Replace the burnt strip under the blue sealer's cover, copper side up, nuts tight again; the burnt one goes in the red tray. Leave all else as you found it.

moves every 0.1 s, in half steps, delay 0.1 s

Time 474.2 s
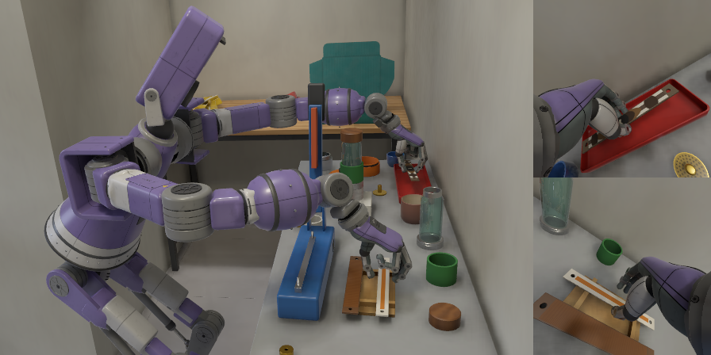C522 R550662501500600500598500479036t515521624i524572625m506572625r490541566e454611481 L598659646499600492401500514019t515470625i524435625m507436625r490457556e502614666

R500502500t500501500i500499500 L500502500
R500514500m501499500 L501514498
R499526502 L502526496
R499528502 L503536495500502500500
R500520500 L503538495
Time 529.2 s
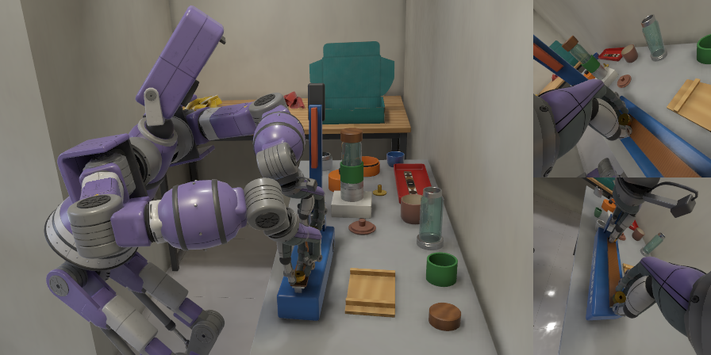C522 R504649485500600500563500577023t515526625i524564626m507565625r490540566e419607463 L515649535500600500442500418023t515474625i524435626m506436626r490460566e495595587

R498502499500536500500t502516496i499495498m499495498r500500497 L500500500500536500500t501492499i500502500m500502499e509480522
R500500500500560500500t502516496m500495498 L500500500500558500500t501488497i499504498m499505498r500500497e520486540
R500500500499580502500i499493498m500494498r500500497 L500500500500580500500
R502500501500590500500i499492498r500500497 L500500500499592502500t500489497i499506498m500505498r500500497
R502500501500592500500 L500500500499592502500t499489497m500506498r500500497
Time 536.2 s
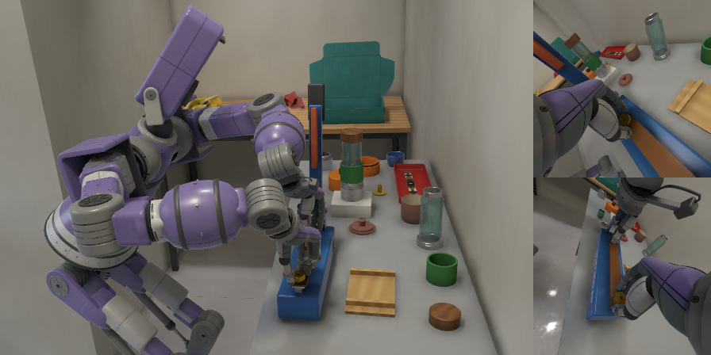C522 R504650486500600500560500580028t515525624i524568625m506568625r490541566e419606463 L515650535500600500446500416029t515475624i524432626m506432626r490459566e494595587

Rt500501500i500499500m500497500 Lt500497500i500504500m500503500
R500500500500502500500t500504500i500496500m500495500 L500500500500502500500t500495500i500506500m500506500
R500500500500504500500 L500500500500504500500t500495500i500506500
R500500500500508500500t500501500i500496500m500495500 L500500500500510500500t499500500i500507500m500506500
R500500500500514500500t500498500i500496500m501500500 L500500500500514500500t500495499i500503499m500502499
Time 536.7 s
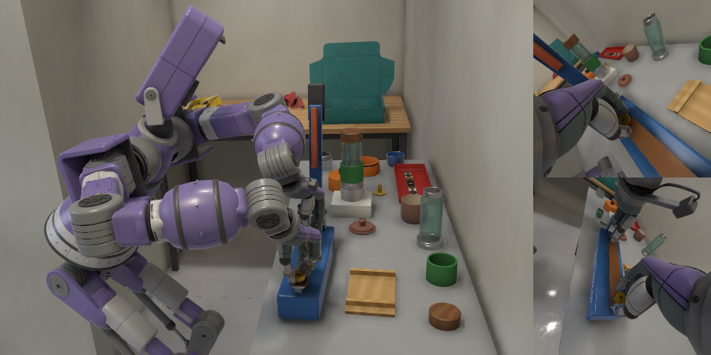C522 R504649485500600500561500579023t515527624i524565625m506564626r490541566e419606463 L515650534500600500444500417022t515473625i524436626m506436626r490459566e494595587

R500500500500524500500i500496500 L500500500500524500500t501489497i499505498m500504497r500500498
R498500499500536500500t501506499i499500500m500497499 L500500500500536500500t501483495i498507497m500506496r500500497
R499500497500558500500t501511498i499498499m499494498r500500497 L500500500500558500500m500506497e523496539
R499500497500580500500t501512497i499497498m499493497 L500500500500580500500i499508498m500506498r500500497
R500500500500590500500t501511497i499494498m500493497r500500497e465486498 L502500501500590500500r500500497e528480568
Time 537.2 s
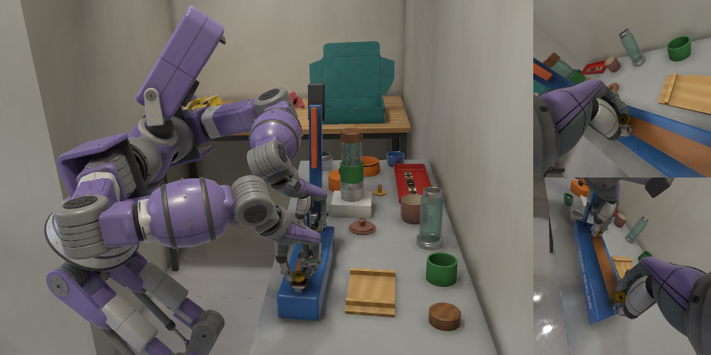C522 R504650485500600500586500551020t515529624i524564625m506564626r490541564e413606462 L515650534500600500417500444019t516471624i524437626m506437625r490459563e498593593

R500500500500594500500t501511497i499493498m500492497r500500497 L502500501500592500500
R500500500500596500500 L500500500500592500500r500500497
R502500501500596500500r500500497 L500500500499594502500
R500500500500600500500r500500497 L500500500499598502500
R500500500500604500500e568472517 L500500500499602502500i498508497r500499497
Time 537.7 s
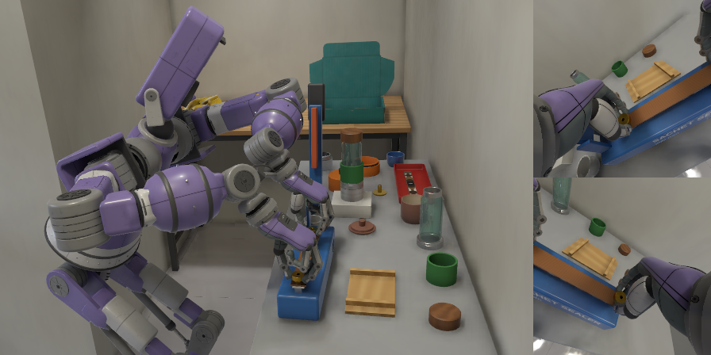C522 R504650485500600500594500466020t514529624i524563625m507563625r490541560e411603462 L515650534500600500404500528019t516471624i524437626m506437625r490459559e505591613

R500500500500590500500r500501497 L500500500500588500500
R500498500500550500500 L500498500498550499500
R500498500499516502500 Lt499486496r500499499
Rt503512497r500501499
R500500500
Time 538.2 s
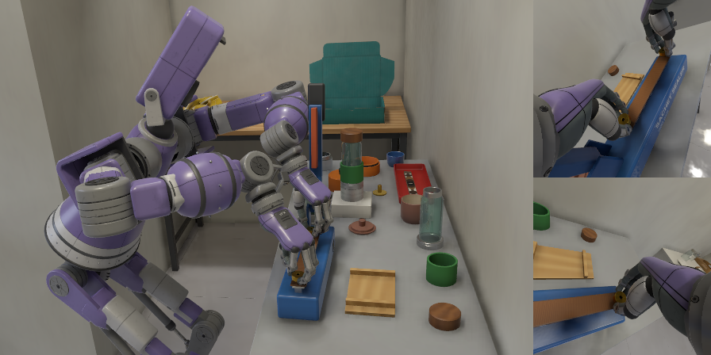C522 R504650485500600500565500424020t514529624i524563625m506563625r490542556e422599465 L515650534501600500430501571019t516471624i524437625m506437625r490458556e508596627

hold
hold
hold
hold
R500500500500496500500t501507498i499497499m500496498 L498498499502496501500t500491498i499505499m500504499
R500500500500490500500t500501500i500499500m500499500 L498498499500490500500t500499500i500501500m500501500
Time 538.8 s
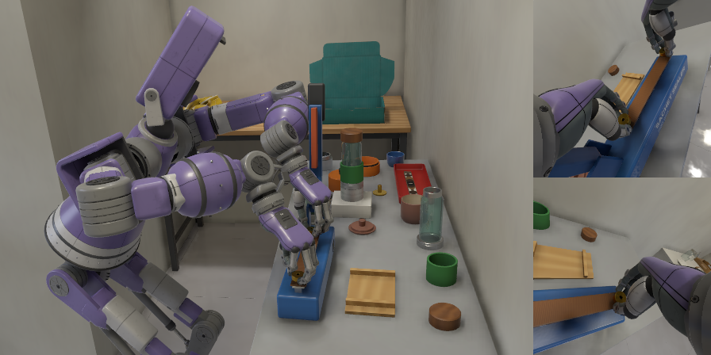C522 R504650485500600500565500424020t515529624i524563625m506563625r490542556e423598465 L515650534500600500429500570019t516471624i524437625m506437625r490458556e508596627

R500500500500474500500t500499500i500501500m500501500 L500498500500476500500t500501500i500499500m500499500
R499500502500456500500t500499500i500502500m500502500 L499498502500458500500t500501500i500498500m500499500
R499500502502430501500t500498500i500502500m500502500e447514486 L498500499500430500500t500502499m500498499e488480444
R500500500502410501500i500502500m500502500 L500500500502408501500t501502500i500498500m500498500
R498500499501404498500 L500500500503404499500m500498500
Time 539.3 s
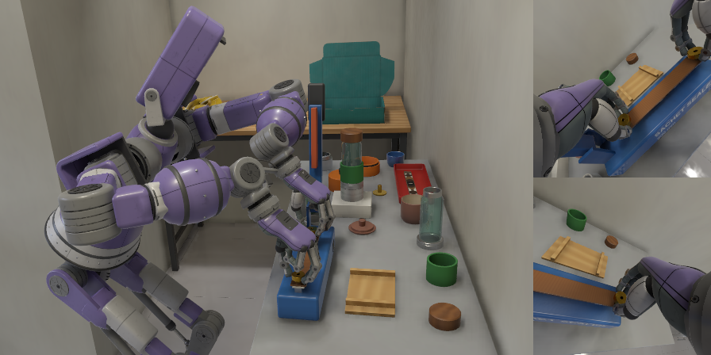C522 R504650486499600500591501458025t515526624i524565625m506566626r490542556e415601463 L515649534500600500406500535024t515474624i524434626m506434625r490458556e507594620

R499500497501404498500t500501500 L500500500501406498500t500501500i500498500m500498500r500500501e473494412
R501500498501410498500t500501500 L500502500500408500500r500501504
R500498500501408498500r500500501 L500500500500408500500r500502506e466496422
R500500500500406500500i500501500m500502500r500499505 L498502499502406501500r500502506
R500500500500400500500t500499500 L500500500503402499500r500501505
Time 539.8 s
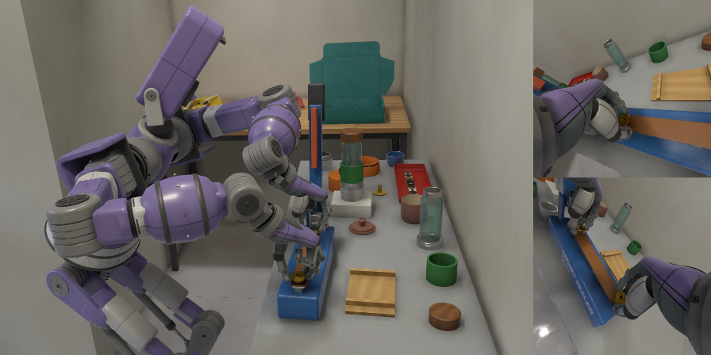C522 R504650485500600500590500543026t515526624i524566625m506567626r490542556e410605461 L515649534500600499413499450028t516475624i524432626m506432625r490459561e500592598

R502500501503414499500i500501500r500499505 L500500500501418498500r500500504e469514443
R502500501503454499500i500501500r500499505 L500500500501458498500
R499498502r500499505
L500500500500500500500
hold
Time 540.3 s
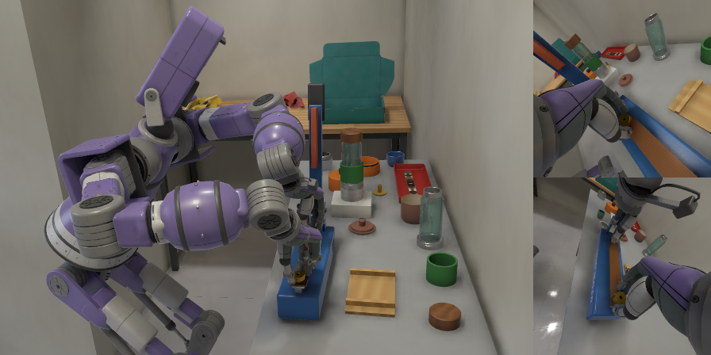C522 R504649486500600501560499580028t515526624i524568625m506569626r490540565e420607463 L514649534500600500446500416028t516475624i524432626m506432625r490460566e494595586

hold
L500500500
hold
hold
L500502500
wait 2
